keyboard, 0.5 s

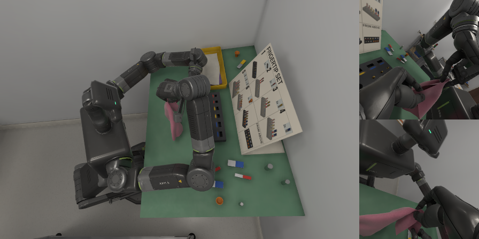R -133 599 394, -8 96 26, -91 -17 36, 0, tips 15 42 124, 16 57 125, 7 45 63, -10 43 56, -22 41 51. L -98 658 441, -81 18 -55, -58 -14 81, 0, tips 14 -38 125, 17 -52 126, 6 -45 63, -10 -43 56, -22 -42 51. Base. Camera 846, -13 89 45, 99 14 0

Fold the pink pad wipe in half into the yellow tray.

R> r8 L> r8
